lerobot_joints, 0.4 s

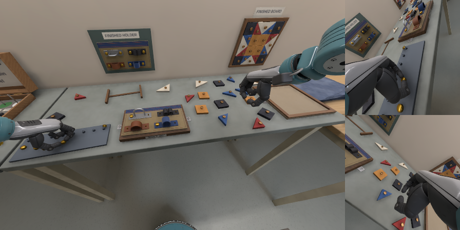R joints 142 78 -107 132 79 -77 55, 473 -309 132, 0 0 -100, 100 0 0, 4, tips 18 33 107, 18 61 108, 6 44 74. L joints 105 86 -95 116 96 -50 -13, 485 344 10, 0 0 -100, -76 64 0, 2, tips 18 -33 106, 18 -59 108, 6 -43 67. Torso joints 178. Base. Head -9 46. Camera 206 -12 381, 69 -11 -72, -15 -99 0
{"right_j1.pos": 141.9, "right_j2.pos": 77.9, "right_j3.pos": -107.3, "right_j4.pos": 131.7, "right_j5.pos": 78.7, "right_j6.pos": -77.4, "right_j7.pos": 55.2, "right_grip.pos": 5, "right_thumb_x.pos": 17.9, "right_thumb_y.pos": 32.8, "right_thumb_z.pos": 106.5, "right_index_x.pos": 17.9, "right_index_y.pos": 60.7, "right_index_z.pos": 108.2, "right_middle_x.pos": 6.4, "right_middle_y.pos": 43.6, "right_middle_z.pos": 74.5, "left_j1.pos": 105.3, "left_j2.pos": 85.9, "left_j3.pos": -94.8, "left_j4.pos": 116.2, "left_j5.pos": 95.9, "left_j6.pos": -49.7, "left_j7.pos": -12.8, "left_grip.pos": 3, "left_thumb_x.pos": 17.8, "left_thumb_y.pos": -33.5, "left_thumb_z.pos": 106.2, "left_index_x.pos": 18.2, "left_index_y.pos": -58.5, "left_index_z.pos": 108.0, "left_middle_x.pos": 6.2, "left_middle_y.pos": -43.4, "left_middle_z.pos": 66.7, "t1.pos": 178.1, "forward.pos": 0.0, "left.pos": 0.0, "turn_left.pos": 0.0, "pan.pos": -8.8, "tilt.pos": 45.7}

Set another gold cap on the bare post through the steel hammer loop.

{"right_j1.pos": 141.9, "right_j2.pos": 77.9, "right_j3.pos": -107.3, "right_j4.pos": 131.6, "right_j5.pos": 78.7, "right_j6.pos": -77.4, "right_j7.pos": 55.2, "right_grip.pos": 4, "right_thumb_x.pos": 18.0, "right_thumb_y.pos": 32.8, "right_thumb_z.pos": 106.5, "right_index_x.pos": 17.8, "right_index_y.pos": 60.5, "right_index_z.pos": 108.0, "right_middle_x.pos": 6.3, "right_middle_y.pos": 43.0, "right_middle_z.pos": 74.1, "left_j1.pos": 115.8, "left_j2.pos": 80.8, "left_j3.pos": -94.1, "left_j4.pos": 117.9, "left_j5.pos": 96.8, "left_j6.pos": -58.1, "left_j7.pos": -3.4, "left_grip.pos": 1, "left_thumb_x.pos": 17.6, "left_thumb_y.pos": -34.6, "left_thumb_z.pos": 105.4, "left_index_x.pos": 18.4, "left_index_y.pos": -55.8, "left_index_z.pos": 106.9, "left_middle_x.pos": 6.1, "left_middle_y.pos": -44.2, "left_middle_z.pos": 66.4, "t1.pos": 178.0, "forward.pos": 0.0, "left.pos": 0.0, "turn_left.pos": 0.0, "pan.pos": -8.8, "tilt.pos": 45.7}
